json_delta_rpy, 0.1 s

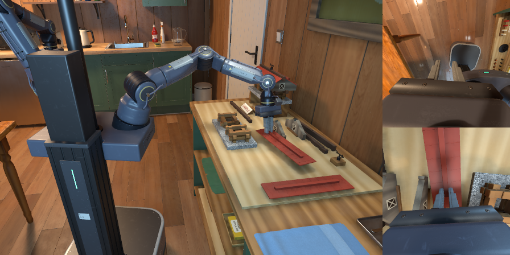R 149 -767 65, -20 -10 -97, -42 91 0, 11. L 316 326 283, 0 0 -100, 0 -100 0, 29. Base. Camera -945 -525 610, 89 10 -44, 10 -99 -1

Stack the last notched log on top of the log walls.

{"right": {"position": {"x": 0.0, "y": -0.1, "z": -5.5}, "grip": 0.00}}
